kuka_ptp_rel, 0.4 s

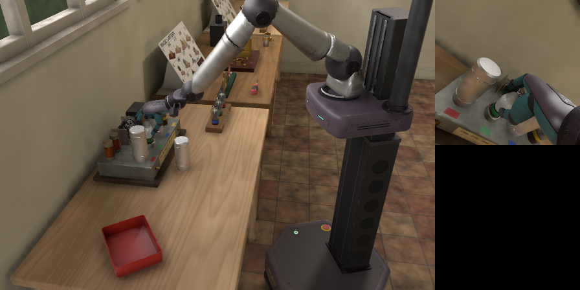R joints -5 57 -20 89 16 -18 5, 717 -130 943, 30 -17 -94, 88 -33 34, 28, tips 15 24 124, 24 65 125, 7 68 126, -10 43 56, -22 42 51. Torso joints 768. Base. Camera 678 1141 1641, -14 -84 -53, -98 18 -2

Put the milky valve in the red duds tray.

PTP_REL {A1 -0.23, A2 -3.99, A3 0.39, A4 3.08, A5 -1.04, A6 0.47, A7 -0.23}
GRIP(12.7)
